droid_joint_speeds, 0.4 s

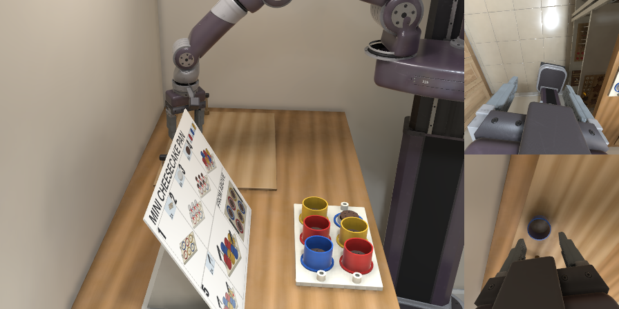R joints 68 60 25 49 -8 44 70, 237 -685 962, -8 -7 -99, -74 67 1, 68. L joints 4 28 13 106 0 33 -4, 441 211 1093, 0 0 -100, 0 -100 0, 94. Torso joints 866. Base. Camera 1437 -150 1594, -84 -28 -47, -32 95 0

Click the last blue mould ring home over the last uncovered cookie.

[0.02, 0.19, -0.06, -0.14, -0.02, 0.00, -0.02, 0.28, 0.00, 0.00, 0.00, 0.00, 0.00, 0.00, 0.00, 0.00, 0.000, 0.000, 0.000, 0.000]
